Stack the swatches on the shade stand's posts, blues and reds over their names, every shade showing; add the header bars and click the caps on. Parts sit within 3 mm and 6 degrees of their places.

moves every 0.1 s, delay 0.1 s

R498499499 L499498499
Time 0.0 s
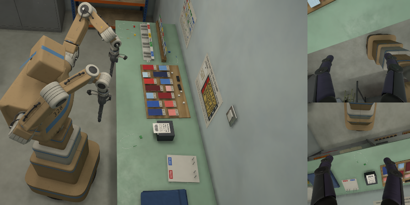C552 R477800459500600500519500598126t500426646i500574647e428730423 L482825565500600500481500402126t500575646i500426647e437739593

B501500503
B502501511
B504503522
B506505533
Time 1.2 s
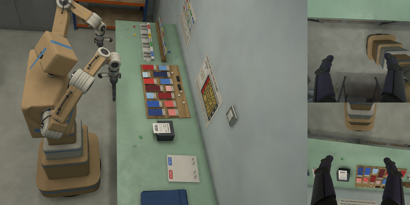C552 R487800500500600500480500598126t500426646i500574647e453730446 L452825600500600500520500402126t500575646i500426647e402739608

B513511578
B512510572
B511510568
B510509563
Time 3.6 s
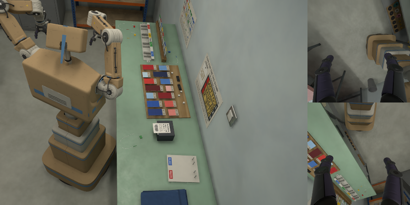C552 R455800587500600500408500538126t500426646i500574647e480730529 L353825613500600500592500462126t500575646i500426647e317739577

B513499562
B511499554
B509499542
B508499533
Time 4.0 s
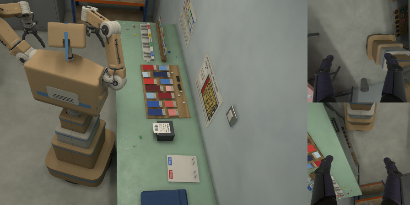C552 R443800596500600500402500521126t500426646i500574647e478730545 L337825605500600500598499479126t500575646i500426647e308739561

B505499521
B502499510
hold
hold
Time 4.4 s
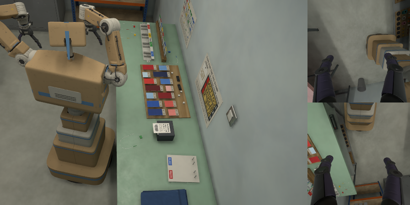C552 R439800599500600500401500516126t500426646i500574647e476730551 L333825602500600500599500484126t500575646i500426647e306739555

hold
hold
hold
R502498501501499501500
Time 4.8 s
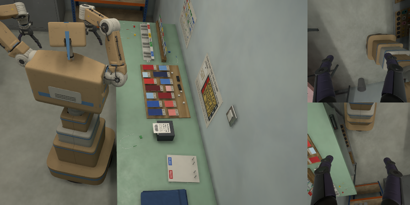C552 R439800599500600500401500516126t500426646i500574647e476730551 L333825602500600500599500484126t500575646i500426647e306739555

R505498505502496502500
R508498511503493502500
R511498518504489503500e508504509
R515498524505486504500e513506513
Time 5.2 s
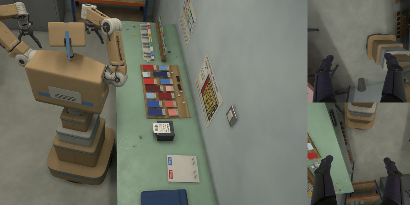C552 R441799603498600503400498508126t500426646i500574647e478730552 L333825602500600500599500484126t500575646i500426647e306739555

R520499529507484504500e517507514
R527500534509482503500e521508514
R533501537511481502500e524509515
R540504539512479500500e527511516
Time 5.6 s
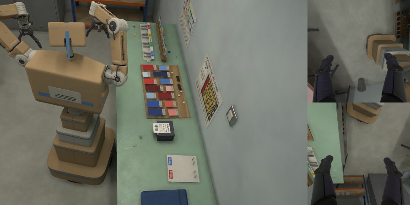C552 R451800617491599512402493482126t500426646i500574647e487733557 L333825602500600500599500484126t500575646i500426647e306739555

R548508540512478497500e529514516
R556512540512478494500e530517516
R564517538512478491500e533520515
R573522534511478488500e535522514
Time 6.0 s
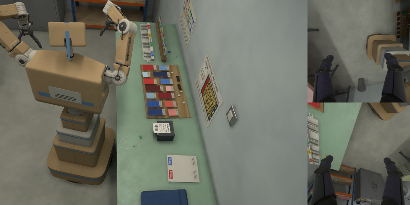C552 R473804634491596525413504451126t500426646i500574647e500738563 L333825602500600500599500484126t500575646i500426647e306739555

R580527528509478485500e535524512
R585531521506479482500e534526509
R586534512503480479500e531527507
R591537503500479477500e533529504
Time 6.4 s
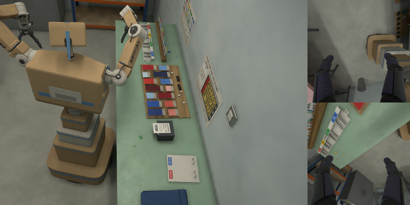C552 R509817644503594533437527427126t500426646i500574647e516748567 L334825602500600500599500484126t500575646i500426647e306739555

R590539493496480477500e532529501
R589539485493481477500e530528499
R582536478490482478500e526527498
R576533472488483480500e523524496
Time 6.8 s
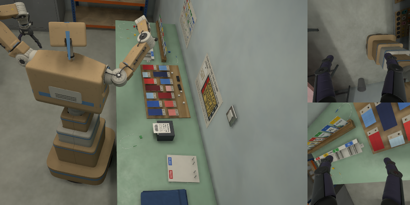C552 R547834639524593528472534410126t500426646i500574647e530760566 L334825602500600500599500484126t500575646i500426647e306739555

R567529468487485482500e521523495
R559525467486487484500e516521496
R551521468486488486500e513518496
R541515471487490489500e510515496
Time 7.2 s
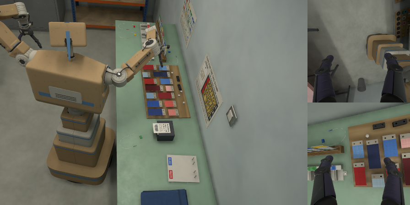C552 R575847624541590515500516401126t500426646i500574647e540769562 L334825602500600500599500484126t500575646i500426647e306739555

R532511475489493492500e507513497
R523508481492495494500
R513504488496497496500
R505501494498498498500
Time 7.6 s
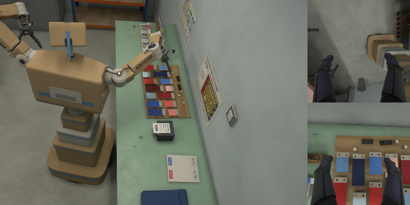C552 R588852614549587506511501401126t500426646i500574647e545774560 L334825602500600500599500484126t500575646i500426647e306739555

hold
hold
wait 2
R499498498
R498497498
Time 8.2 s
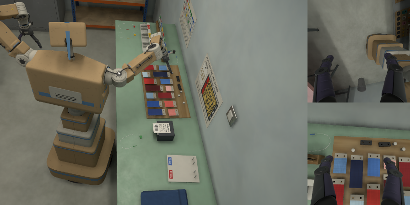C552 R588852613550587506512500401126t500426646i500574647e545775559 L334825602500600500599500484126t500575646i500426647e306739555

hold
hold
hold
Rt500509500i500491500
Rt500512500i500488500
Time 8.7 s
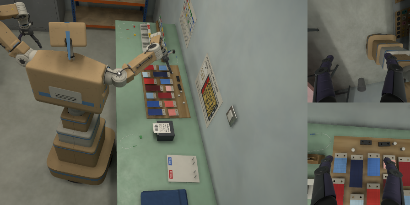C552 R588851613550587506512500401126t500426646i500574647e545774559 L334825602500600500599500484126t500575646i500426647e306739555

Rt500511500i500489500
Rt500508499i500490499
Rt500507500i500489500
Rt500506500i500489500
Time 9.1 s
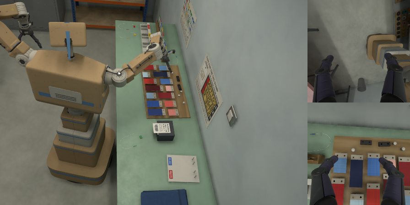C552 R588851613550587506512500401103t500440646i500559647e545774559 L334825602500600500599500484126t500575646i500426647e306739555

Rt500506500i500488500
Rt500507500i500489500
Rt500507500i500489500
Rt500508500i500488500
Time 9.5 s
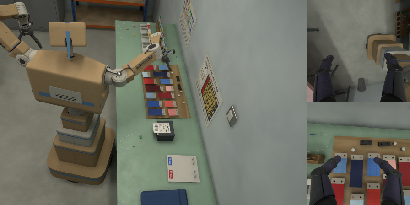C552 R588851613550587506512500401081t500448646i500545647e545774559 L334825602500600500599500484126t500575646i500426647e306739555

Rt500508500i500488500
Rt500508500i500490500
Rt500508500i500495500
Rt500508500i500497500
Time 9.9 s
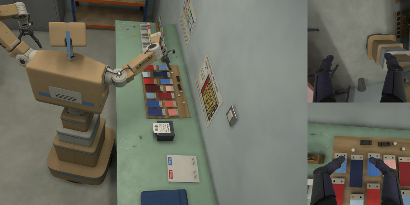C552 R588851613550587506512500401059t500457646i500533647e545774559 L334825602500600500599500484126t500575646i500426647e306739555

Rt500504500i500497500
Rt500508499i500484497
Rt500505500i500499500
Rt500505500
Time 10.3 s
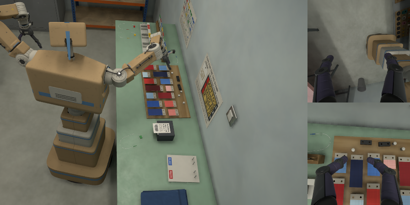C552 R588851613550587506512500401043t500465646i500525646e545774559 L334825602500600500599500484126t500575646i500426647e306739555

hold
hold
hold
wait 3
R499507499501500498500
